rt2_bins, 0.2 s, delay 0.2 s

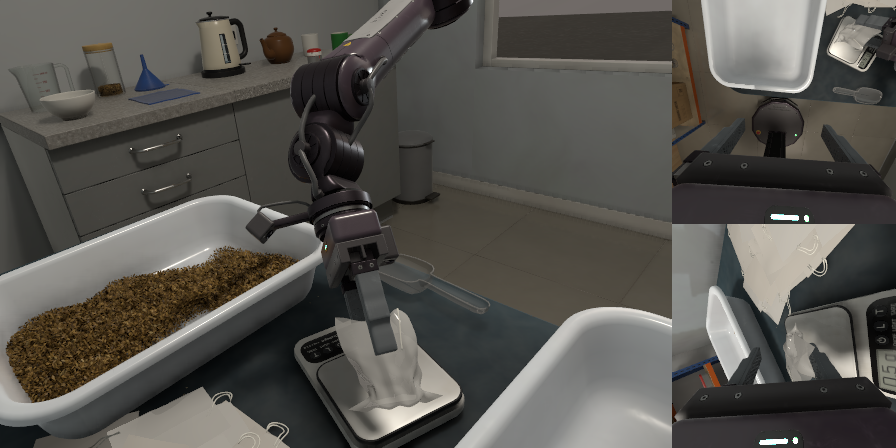R 652 -240 88, 36 61 -71, -36 -61 -70, 66. L 443 -24 357, 0 0 -100, 0 -100 0, 110. Camera 912 11 401, -60 -67 -44, -71 70 -9

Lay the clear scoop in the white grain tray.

0 127 127 129 128 128 128 101 128 128 128 128 128 128 0
